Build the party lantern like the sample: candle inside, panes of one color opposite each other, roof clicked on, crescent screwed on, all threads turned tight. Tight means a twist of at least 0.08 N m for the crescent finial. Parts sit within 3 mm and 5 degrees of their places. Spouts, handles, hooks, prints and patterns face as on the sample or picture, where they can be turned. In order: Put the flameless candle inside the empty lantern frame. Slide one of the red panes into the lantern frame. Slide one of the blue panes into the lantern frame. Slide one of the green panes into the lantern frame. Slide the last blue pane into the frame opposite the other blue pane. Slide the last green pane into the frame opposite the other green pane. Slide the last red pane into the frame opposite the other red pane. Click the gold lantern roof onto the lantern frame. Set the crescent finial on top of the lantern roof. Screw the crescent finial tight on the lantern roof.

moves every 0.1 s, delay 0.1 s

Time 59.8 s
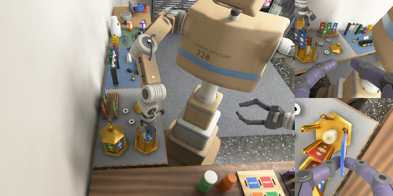C550 R506713371502600506546505411000t500491646i500505644e504620419 L600655365427535559546461580020t500518646i500482646e699645356

R500539508e524536491 Le490503492
R501538509500500500500e525539493
R501530509e525534494
R500521509500501500500e523526495
R501512510
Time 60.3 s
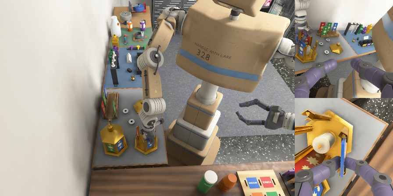C550 R506731371502600507547505412000t500491646i500505644e510632417 L600655365427535559546461580020t500518646i500482646e698646356

R501507510
R500503509
R501502510
R501500510
hold
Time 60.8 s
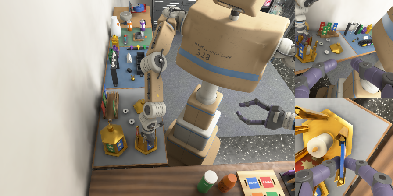C550 R506735371502600507546505411000t500491646i500505644e513636417 L600655365427535559546461580020t500518646i500482646e698646355

hold
hold
Rt500509496i500484492
R501498511t500499500i500499500
R501492511t500498500i500502500
R500484511t500497500i500504500
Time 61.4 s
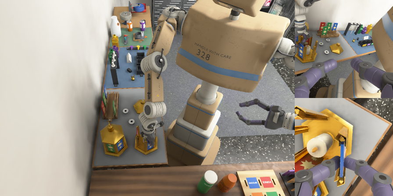C550 R506735371502600507546505412000t500490646i500506644e513635417 L600655365427535559546461580020t500518646i500482646e698646355

R499475511501502500500t500494499i500506500
R498471512501504499500i500508501
R494479517502509496500t500497500
R489490523503515494500i500504501
R486497526503517493500i500502501
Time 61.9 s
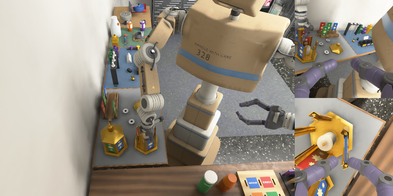C550 R504724373504600507540505409014t500483646i500514645e505626419 L600655365427535559546461580020t500518646i500482646e698646355

R483500528502518493500
R483500529501518492500
R484500529501518492500
R483500528501518492500
R483500527500517493500
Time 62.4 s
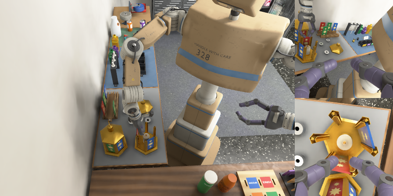C550 R496723384520598505509504400016t500484646i500516646e488627431 L600655365427535559546461580020t500518646i500482646e698646356

R483500527500517493500
R484500527499518492500
R484500526498518492500
R483500526498518493500
R484501526498517493500
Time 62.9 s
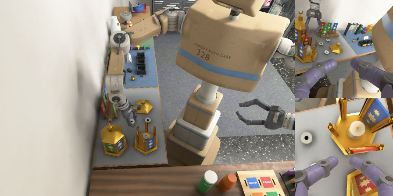C550 R486723396533594494476503403016t500484646i500516646e474630450 L600655365427535559546461580020t500518646i500482646e699646356

R483500525497517493500
R483500525496518493500
R484500525496518494500
R484500525496518494500
R484500524495517494500
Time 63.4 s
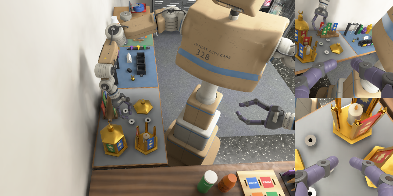C550 R475724409540588475443502418016t500484646i500516646e466634477 L600655365427535559546461580020t500518646i500482646e699646355

R484500524494517495500
R484500525494518495500
R484500524494518495500
R484500524494518496500
R485500524493518497500
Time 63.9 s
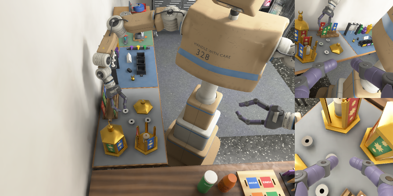C550 R465724421536581454420501440016t500484646i500516646e467634498 L600655365427535559546461580020t500518646i500482646e698646355

R485501524493518496500
R485501523493517497500
R485500523493518498500
R485500523492518498500
R486502522492518499500
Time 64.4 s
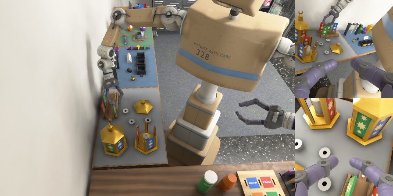C550 R457724431523574436406501467016t500484646i500516646e471632511 L600655365427535559546461580020t500518646i500482646e698646355

R488509519493517500500
R492516514493515500500
R496522508495511500500
R499524504497506500500
R501518501
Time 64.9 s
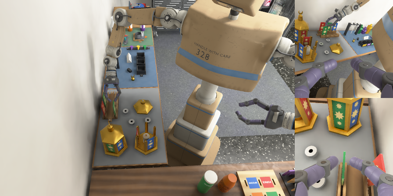C550 R450731440504565424400500495016t500484646i500516646e474638514 L600655365427536559545461580020t500518646i500482646e698646355

R501511501
R501505501
hold
hold
hold
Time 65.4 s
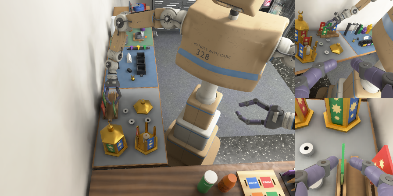C550 R450736440504564423400500496016t500484646i500516646e474641513 L600655365427535559546461580020t500518646i500482646e698646355

hold
R502499501
R503499500
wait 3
R502501501t500505500i500496500
hold
R502501501t500505500i500496500
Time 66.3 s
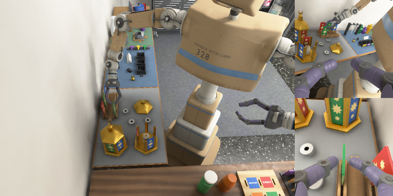C550 R450736439503564424400500496015t500485646i500516646e474641513 L600655365427535559546461580020t500518646i500482646e698646355

R501501502t500505500i500495500
Rt500505500
R502498501t500505500i500495500
R502491501t500501500i500499500
R502482501t500507496i500488494
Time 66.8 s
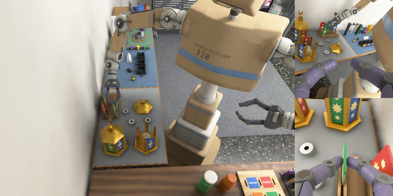C550 R451736439504564424400500496002t500492646i500510647e474641513 L600655365427535559546461580020t500518646i500482646e698646355

R505468498500498501500t500515491i500477487
R510456494500495501500t500520488i500470482
R518453489499490500500
R525455483499486500500
R529459479500485500500
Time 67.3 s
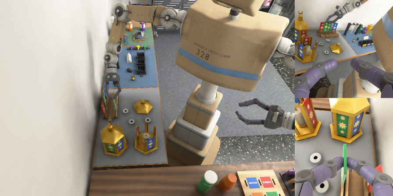C550 R456716435510564424401499486000t500494645i500508646e474624519 L600655365427535559546461580020t500518646i500482646e698646355

R532461477500485500500
R535467475499485500500
R538473472499484500500
R541484470499482500500
R543492468499481500500
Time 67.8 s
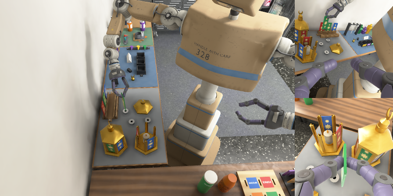C550 R472700423528564428407499463000t500494645i500508646e474622519 L600655365427535559546461580020t500518646i500482646e698646355

R544497468499481500500e485526457
R544499468500481500500e487525451
R542499468500481501500e489525445
R542501470499482500500e492523442
R535502475499483500500
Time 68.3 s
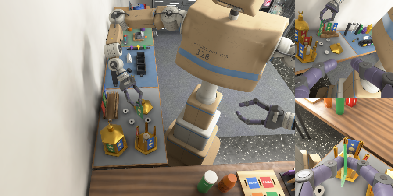C550 R497698403553563444429498430000t500494645i500508646e467635496 L600655365427536559545461580020t500518646i500482646e698646355

R526504481499485500500
R516506489500489500500
R507507497500495500500
R503505501
hold
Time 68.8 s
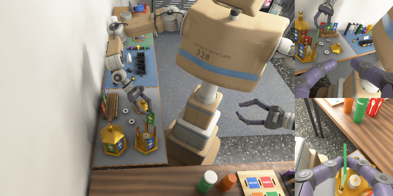C550 R507701396563563455444497417000t500494645i500508646e467638484 L600655365427535559546461580020t500518646i500482646e698646355

hold
hold
hold
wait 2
R500499503
hold
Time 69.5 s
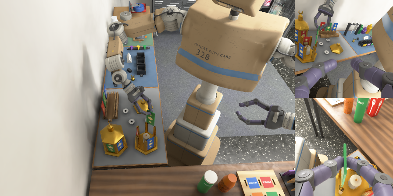C550 R507701396563563454443497418000t500494645i500508646e467638484 L600655365427535559546461580020t500518646i500482646e698646355

R501500502
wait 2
R502503502500499500500
R503507502500498499500
R502510502
R502511502
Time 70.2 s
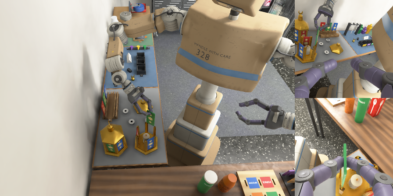C550 R507703396564562455445498417000t500494645i500508646e467639483 L600655365427535559546461580020t500518646i500482646e698646355

R501519502
R501529502
R501539501
R501546502500500500500
R501543502
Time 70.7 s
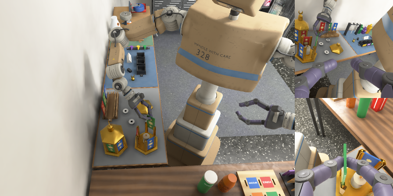C550 R508718396565562456445498416000t500494645i500508646e471648478 L600655365427535559545461580020t500518646i500482646e698646355

R502536502
R502525502
R501516502
R501509502
R501504502
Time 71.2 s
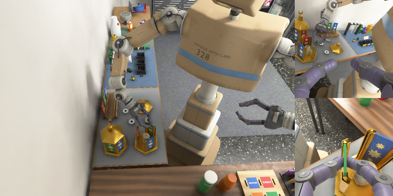C550 R507734396565562456445498416000t500494645i500508646e474654474 L600655365427535559546461580020t500518646i500482646e698646355

hold
R502502502500500500500
hold
hold
R502501503t500514493i500478488
R502499503t500505498i500492497
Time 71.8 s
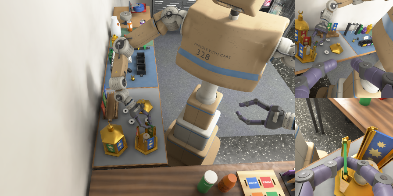C550 R508734396565561455445498416000t500494645i500508645e474655474 L600655365427535559546461580020t500518646i500482646e698646355

R501493502t500499500i500501500
R500486503t500497500i500503500
R497479507500502501500t500495500i500504500
R492478513501505502500t500492500i500506500e491485511
R483485522502508502500
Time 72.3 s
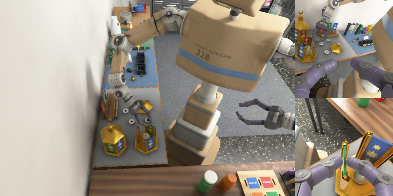C550 R506728397563563454443497418006t500489645i500512646e473652477 L600655365427535559546461580020t500518646i500482646e698646355

R474494530503510503500i500503501
R469498537504512504500
R466499540504513504500
R465500540504512503500t500500501
R465500540504512503500
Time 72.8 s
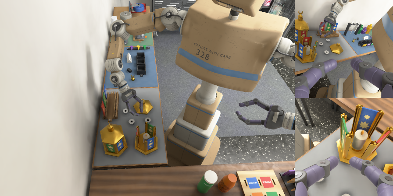C550 R488725416547570447426499432016t500484646i500516647e470641500 L600655365427535559546461580020t500518646i500482646e698646355

R465500540504512503500
R465500540504512503500
R466500539504512503500
R465500539505512503500
R466500539505512503500
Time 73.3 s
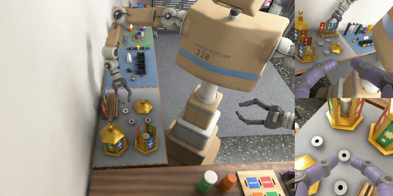C550 R468725437531577444413499451016t500484646i500516647e472631514 L600655365427535559546461580020t500518646i500482646e698646355

R467499538505512502500
R466499540505513502500
R466500539505513502500
R466500539505512502500
R466500539505512502500
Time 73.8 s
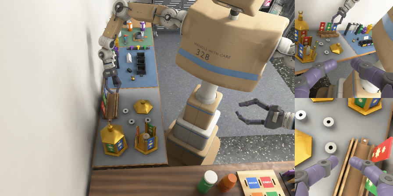C550 R450725456517582445405500470016t500484646i500516647e474625519 L600655365427535559546461580020t500518646i500482646e698646355

R467500537505512501500
R470501535505512501500
R476506528505511501500
R483513522505510501500
R492519513504507501500
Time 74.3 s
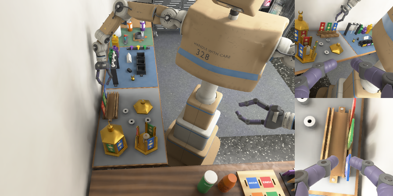C550 R433727473505587451400500491016t500484646i500516647e474624520 L599655365427536559545461580020t500518646i500482646e698646355

R498521506502504501500
R501517503
R502511502
hold
hold
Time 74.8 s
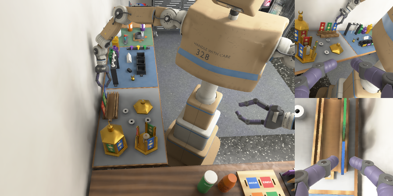C550 R431735476502588453400500496016t500484646i500516647e473631517 L599655365427536559546461580020t500518646i500482646e698646355

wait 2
R503500501
R504500500
hold
R504499501
hold
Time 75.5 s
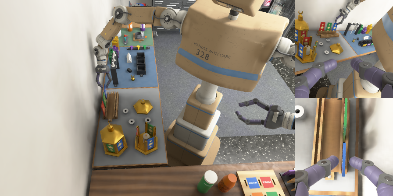C550 R431735475502588453400500496016t500484646i500516647e473631517 L599655365427536559545461580020t500518646i500482646e698646355

hold
R502500502t500506500i500494500
R502501502
Rt500506500i500494500
R503501501t500506500i500494500
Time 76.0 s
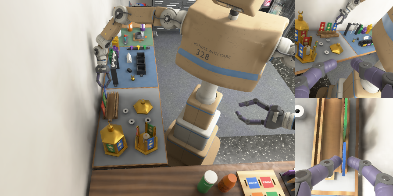C550 R431736476502588453400500496006t500489646i500512647e473631517 L599655365427536559545461580020t500518646i500482646e698646355

Rt500506500i500494500
R503498501t500502499i500497499
R503492502t500508495i500486493
R503483501t500516490i500475485
R504468499500498500500t500521488i500470481
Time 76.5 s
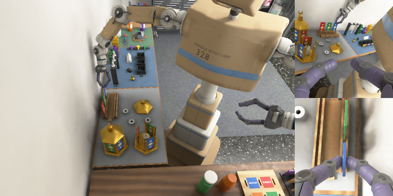C550 R432732475502588453400500496000t500493646i500508647e474628518 L599655365427536559545461580020t500518646i500482646e698646355

R507456496500494500500
R512450490500489501500
R517452485500485500500
R519454480500483500500
R522457477499482500500
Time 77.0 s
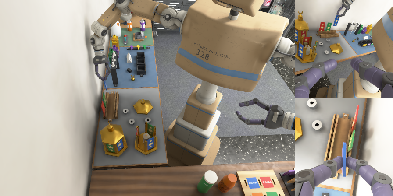C550 R437708468511588454403499476000t500493645i500507646e476615523 L600655365427535559546461580020t500518646i500482646e698646355

R524466475499481500500
R525476474500481500500
R526488473500480500500
R526497473499481499500
R525500473499481499500e484530465
